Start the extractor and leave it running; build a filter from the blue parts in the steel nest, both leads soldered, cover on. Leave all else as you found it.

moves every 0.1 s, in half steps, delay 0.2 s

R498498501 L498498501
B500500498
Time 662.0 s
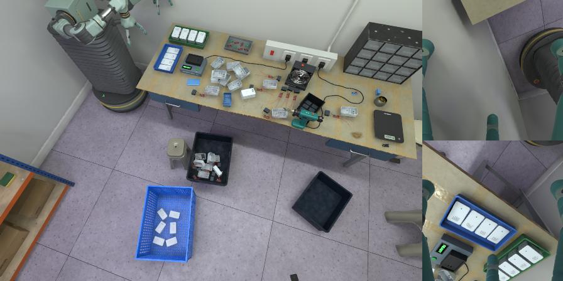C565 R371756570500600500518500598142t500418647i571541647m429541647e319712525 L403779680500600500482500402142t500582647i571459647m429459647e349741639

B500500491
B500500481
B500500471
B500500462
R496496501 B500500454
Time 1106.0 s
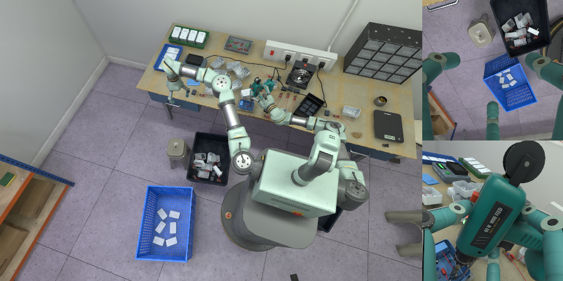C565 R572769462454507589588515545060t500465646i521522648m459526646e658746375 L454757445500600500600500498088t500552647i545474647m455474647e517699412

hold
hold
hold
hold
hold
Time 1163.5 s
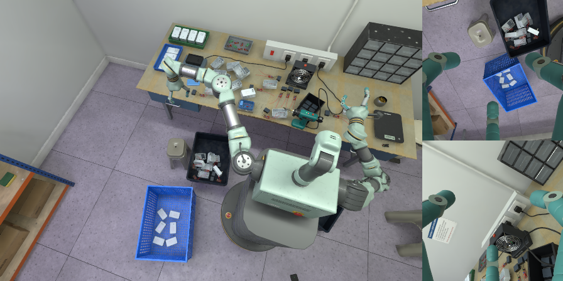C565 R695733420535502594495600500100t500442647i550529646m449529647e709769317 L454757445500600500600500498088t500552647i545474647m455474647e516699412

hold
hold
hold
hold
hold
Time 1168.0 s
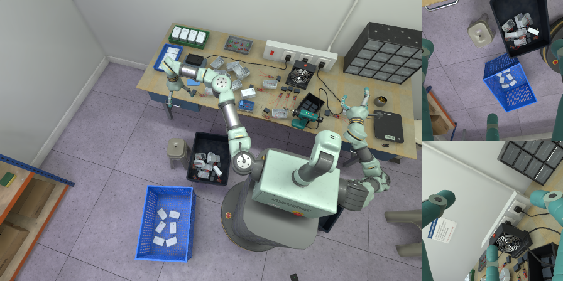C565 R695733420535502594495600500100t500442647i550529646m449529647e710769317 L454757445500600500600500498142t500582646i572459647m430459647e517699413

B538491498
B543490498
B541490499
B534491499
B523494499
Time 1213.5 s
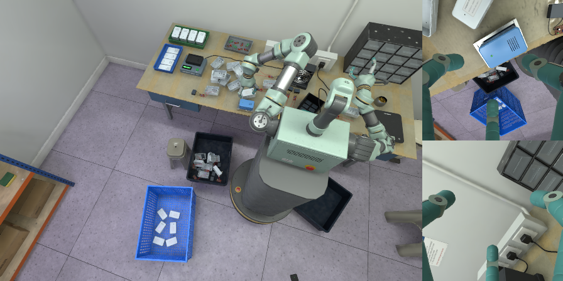C565 R719733469536502593494600500100t500442647i550529646m449529647e731769365 L556773463503600502597497477079t500548647i541476647m459476647e605670441

hold
hold
hold
hold
hold
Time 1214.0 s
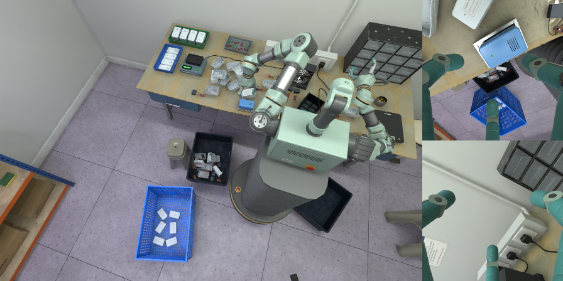C565 R719733469536502593494600500100t500442647i550529646m449529647e731769365 L556773463503600502597497477079t500548647i541476647m459476647e605670441

hold
hold
hold
hold
hold
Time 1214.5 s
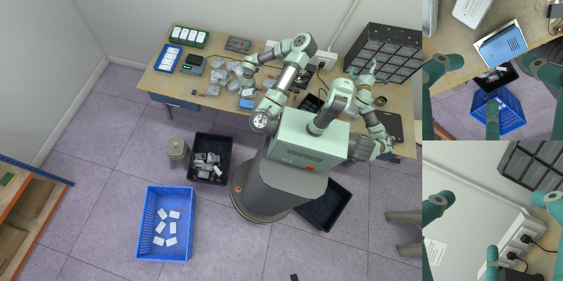C565 R719733469536502593494600500100t500442647i550529646m449529647e731769365 L556773463503600502597497477079t500548647i541476647m459476647e605670441

hold
hold
hold
hold
hold
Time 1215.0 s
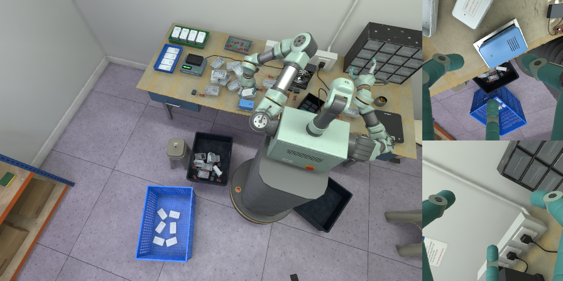C565 R719733469536502593494600500100t500442647i550529646m449529647e731769365 L556773463503600502597497477079t500548647i541476647m459476647e605670441

hold
hold
hold
hold
hold
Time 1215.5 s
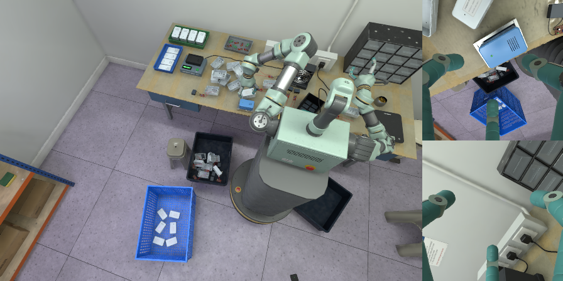C565 R719733469536502593494600500100t500442647i550529646m449529647e731769365 L556773463503600502597497477079t500548647i541476647m459476647e605670441

hold
hold
hold
hold
hold
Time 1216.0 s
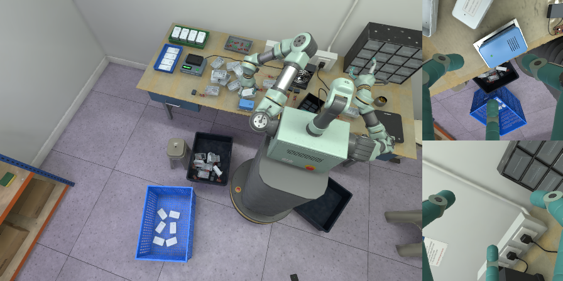C565 R719733469536502593494600500100t500442647i550529646m449529647e731769365 L556773463503600502597497477079t500548647i541476647m459476647e605670441

hold
hold
hold
hold
hold
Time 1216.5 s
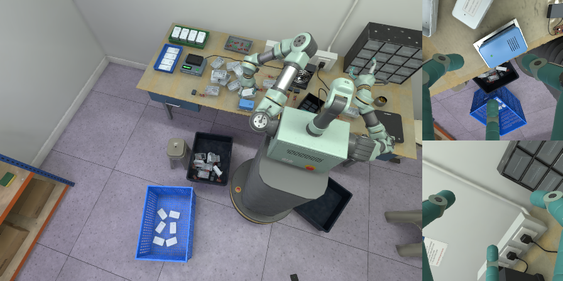C565 R719733469536502593494600500100t500442647i550529646m449529647e731769365 L556773463503600502597497477079t500548647i541476647m459476647e605670441

hold
hold
hold
hold
hold
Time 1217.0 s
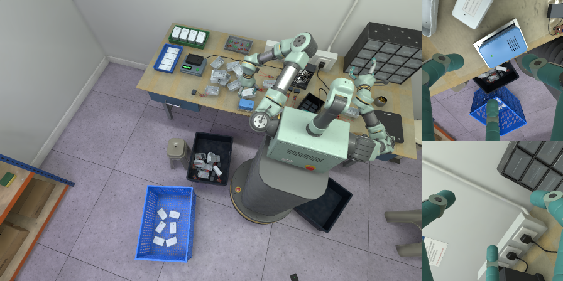C565 R719733469536502593494600500100t500442647i550529646m449529647e731769365 L556773463503600502597497477079t500548647i541476647m459476647e605670441

hold
hold
hold
hold
hold
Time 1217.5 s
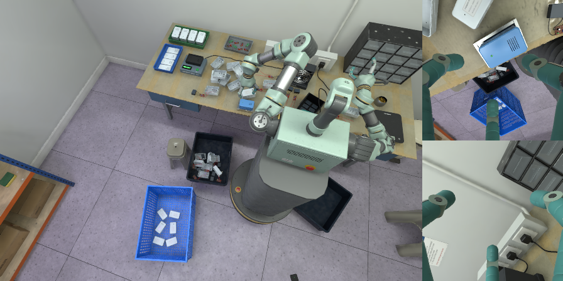C565 R719733469536502593494600500100t500442647i550529646m449529647e731769365 L556773463503600502597497477079t500548647i541476647m459476647e605670441

hold
hold
hold
hold
hold
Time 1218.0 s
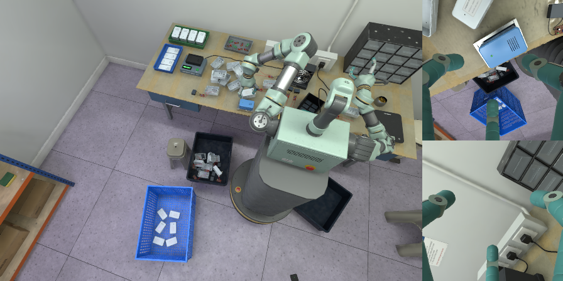C565 R719733469536502593494600500100t500442647i550529646m449529647e731769365 L556773463503600502597497477079t500548647i541476647m459476647e605670441

hold
hold
hold
hold
hold
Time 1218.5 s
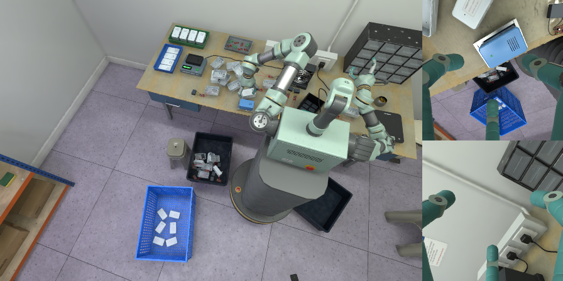C565 R719733469536502593494600500100t500442647i550529646m449529647e731769365 L556773463503600502597497477079t500548647i541476647m459476647e605670441

hold
hold
hold
hold
hold
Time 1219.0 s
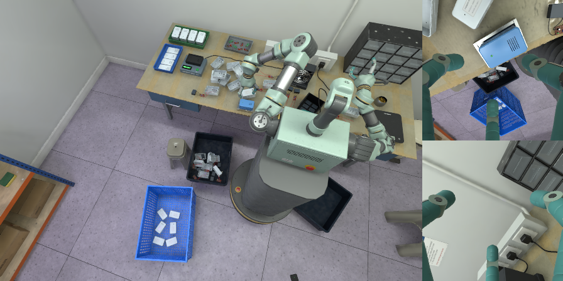C565 R719733469536502593494600500100t500442647i550529646m449529647e731769365 L556773463503600502597497477079t500548647i541476647m459476647e605670441

hold
hold
hold
hold
hold
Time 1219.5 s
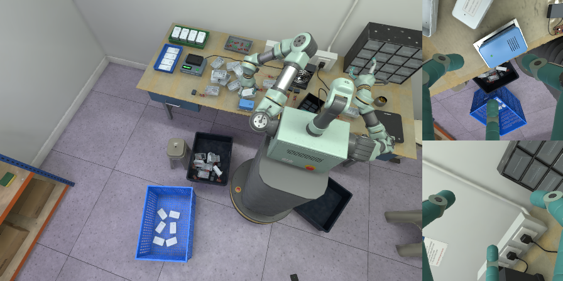C565 R719733469536502593494600500100t500442647i550529646m449529647e731769365 L556773463503600502597497477079t500548647i541476647m459476647e605670441

hold
hold
hold
hold
hold
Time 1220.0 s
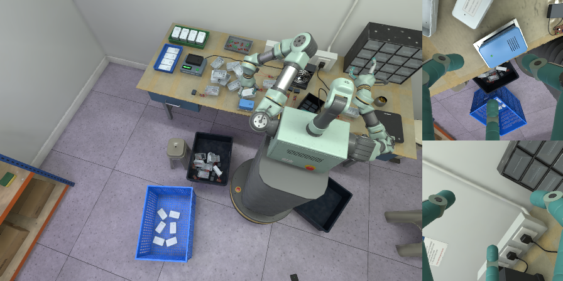C565 R719733469536502593494600500100t500442647i550529646m449529647e731769365 L556773463503600502597497477079t500548647i541476647m459476647e605670441

hold
hold
hold
hold
hold
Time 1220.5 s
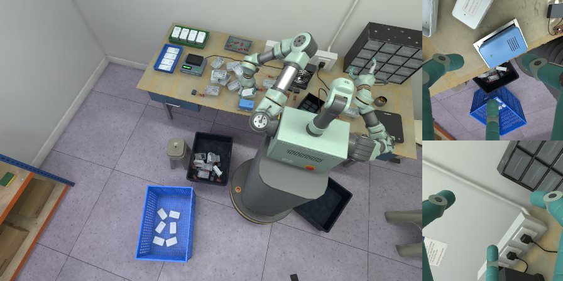C565 R719733469536502593494600500100t500442647i550529646m449529647e731769365 L556773463503600502597497477079t500548647i541476647m459476647e605670441

done
